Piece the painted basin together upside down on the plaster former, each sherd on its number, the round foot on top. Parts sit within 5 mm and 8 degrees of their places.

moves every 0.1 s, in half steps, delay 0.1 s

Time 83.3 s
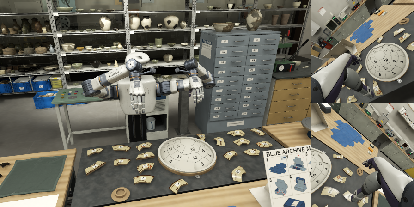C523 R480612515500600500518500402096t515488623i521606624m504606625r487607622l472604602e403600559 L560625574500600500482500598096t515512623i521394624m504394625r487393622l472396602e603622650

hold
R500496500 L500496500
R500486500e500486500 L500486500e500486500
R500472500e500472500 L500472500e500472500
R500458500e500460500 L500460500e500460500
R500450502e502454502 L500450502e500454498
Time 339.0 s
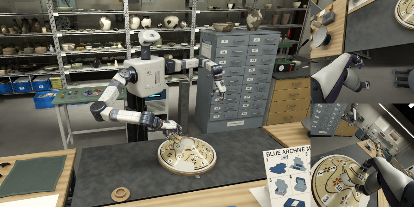C523 R525664521532594511588466535046t515516624i524577626m506576625r490542556l478542551e417630540 L618653640477594526439466571051t515486625i524420625m507420625r490460566l478461559e605602728

R510544504502500496500
R510546504502500496500
R510542504
R512534504500500498500
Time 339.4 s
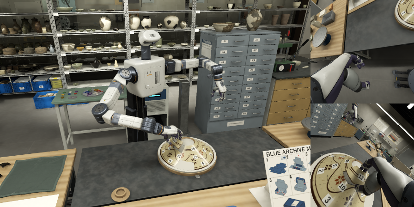C523 R527672522534593513587464534046t515516624i524577626m506576625r490542556l478542551e419634541 L618653640477594526439466571051t515486625i524420625m507420625r490460566l478461559e605602728

R514528506
R512522506
R510516504
R506510504502500496500
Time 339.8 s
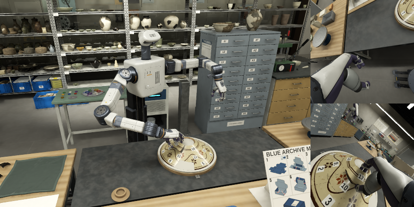C523 R530678523534593513586463534046t515516624i524577626m506576625r490542556l478542551e421638542 L618653640477594526439466571051t515486625i524420625m507420625r490460566l478461559e605602728

R506506504502500494500
R504504502502500494500
R506502504502502494500
R504502502
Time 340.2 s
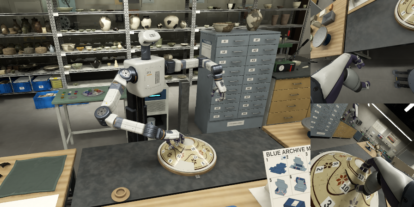C523 R531679524538592514585460534046t515516624i524577626m506576625r490542556l478542551e422640543 L618653640477594526439466571051t515486625i524420625m507420625r490460566l478461559e605602728

hold
hold
Rt500506499i500497499m500497499
Rt500499500i500499500m500499500
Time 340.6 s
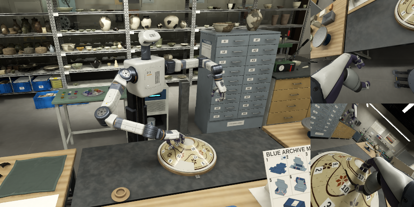C523 R531679524539591514585459533046t515515624i524577626m506576625r490542556l478542551e422641544 L618653640477594526439466571051t515486625i524420625m507420625r490460566l478461559e605602728

Rt500498500i500502500m500502500
Rt500497500i500504500m500504500
hold
Rt500499500m500503500r500499501l500499501
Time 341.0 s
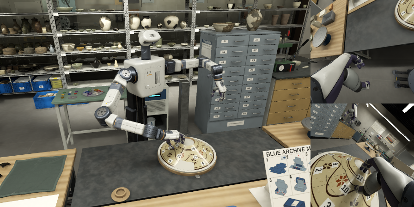C523 R531679524539591514585459533052t515512624i524579625m506579625r490542556l478542551e422641544 L618653640477594526439466571051t515486625i524420625m507420625r490460566l478461559e605602728

R498498500t500501500r500497503l501498504
R498496500r500499506l500499503
R494492498r500499505l501498505
R492488496l500500503
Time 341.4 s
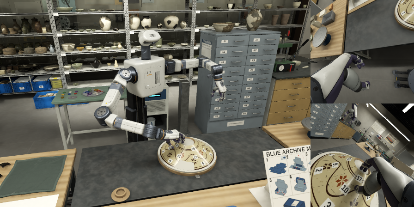C523 R531679524539591514585459533053t515512624i524581625m506581625r490540560l478541554e421640544 L618653640477594526439466571051t515486625i524420625m507420625r490460566l478461559e605602728

R484480492r500500502l500500503
R470468484500502500500r500500502l500500502e474474496
R450466466500512502500r500500502e454464498
R430474442500528506500r500500502e436458506
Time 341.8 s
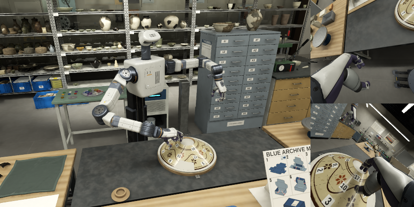C523 R527674522539591513585459532053t515513624i524581625m506581625r490540564l478540558e418638543 L618653640477594526439466571051t515486625i524420625m507420625r490460566l478461559e605602728

R412488424500544510500r500500502l501500501e422452514
R402496412498558514500e418442518
R396504406500570518500l500499501e420432520
R398506404502578520500
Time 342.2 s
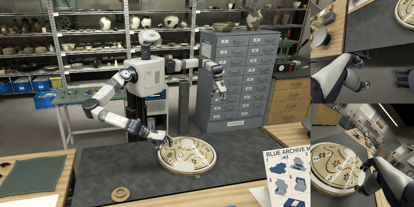C523 R508672505534594501594466502053t515513624i524581625m506581625r490540566l479540559e404628545 L618653640477594526439466571051t515486625i524420625m507420625r490460566l478461559e605602728

R402506404504580520500
R408506408508580518500
R408508406510582516500
R404510402512582516500l501500500
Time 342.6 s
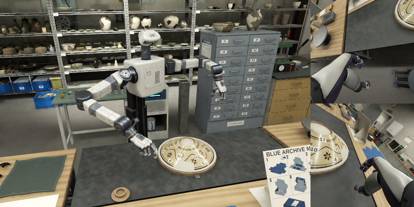C523 R487673486518598491583480449053t515513624i524581625m506581625r490540566l478539560e393616549 L618653640477594526439466571051t515486625i524420625m507420625r490460566l478461559e605602728

R400510398514582514500
R398512394514578512500
R404512400514568510500
R414514412512556508500
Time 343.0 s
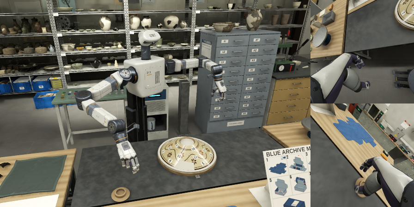C523 R466675465505600494545493411053t515513624i524581625m506581625r490540566l479539560e394615548 L618653640477594526439466571051t515486625i524420625m507420625r490460566l478461559e605602728

R430518430510542504500
R450524448506528502500
R470524470504514502500
R488516488502506502500
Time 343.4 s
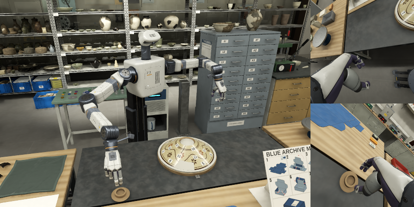C523 R453679453502600500520499402053t515513624i524581625m506581625r490540566l479539560e400619545 L618653640477594526439466571051t515486625i524420625m507420625r490460566l478461559e605602728

hold
hold
hold
hold
R506522500t500497500i500504500m500504500
